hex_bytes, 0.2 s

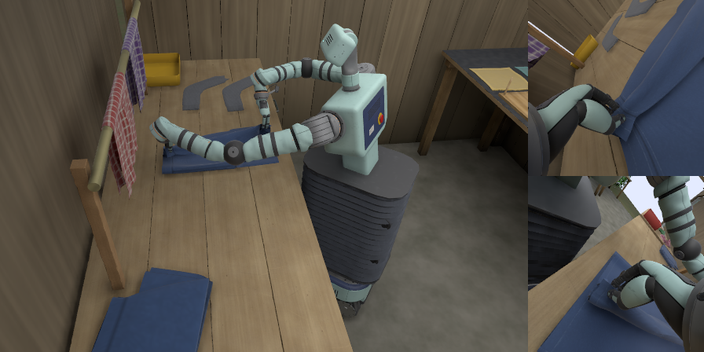R 42 1031 1530, 0 100 0, 14 0 -99, 0, tips 14 40 101, 18 49 105, 2 44 105. L -353 1055 1360, 1 100 1, 23 1 -97, 0, tips 15 -38 101, 17 -51 105, 2 -46 104. Base. Camera 1893, 2 66 75, 100 -4 0

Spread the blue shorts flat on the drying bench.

7FE8986DF800800800FFF80080080080080080080080080080480F79E800800800FFF800800800800800800800800800800800800
